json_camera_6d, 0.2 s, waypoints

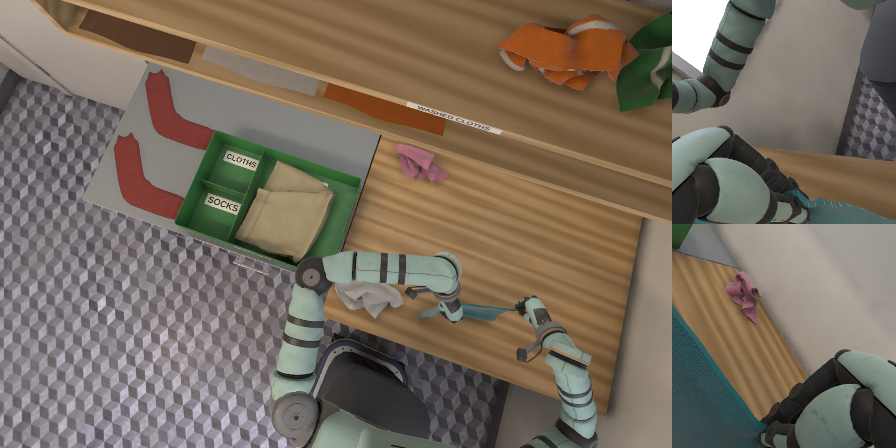R 487 221 1032, 0 13 99, -3 -99 13, 0, tips 13 35 104, 18 41 105, 4 34 103. L 284 227 1029, 0 21 98, -59 -79 17, 0, tips 13 -35 106, 18 -41 105, 4 -43 106. Base. Camera 2073, 0 -21 -98
{"right": {"position": [0.487, 0.221, 1.032], "rotation": [-1.000, 0.029, -0.001, -0.029, -0.991, 0.131], "gripper": 0.000, "thumb": [0.013, 0.035, 0.104], "index": [0.018, 0.041, 0.105], "middle": [0.004, 0.034, 0.103]}, "left": {"position": [0.284, 0.227, 1.029], "rotation": [-0.804, 0.582, -0.122, -0.594, -0.787, 0.166], "gripper": 0.000, "thumb": [0.013, -0.035, 0.106], "index": [0.018, -0.041, 0.105], "middle": [0.004, -0.043, 0.106]}, "base": [0.000, 0.000, 0.000]}

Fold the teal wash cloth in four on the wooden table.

{"right": {"position": [0.486, 0.201, 1.046], "rotation": [-1.000, 0.022, -0.008, -0.023, -0.991, 0.130], "gripper": 0.000, "thumb": [0.017, 0.064, 0.087], "index": [0.015, 0.020, 0.093], "middle": [0.004, 0.028, 0.098]}, "left": {"position": [0.283, 0.207, 1.043], "rotation": [-0.799, 0.588, -0.123, -0.601, -0.783, 0.159], "gripper": 0.000, "thumb": [0.018, -0.071, 0.086], "index": [0.015, -0.020, 0.094], "middle": [0.004, -0.029, 0.099]}, "base": [0.000, 0.000, 0.000]}
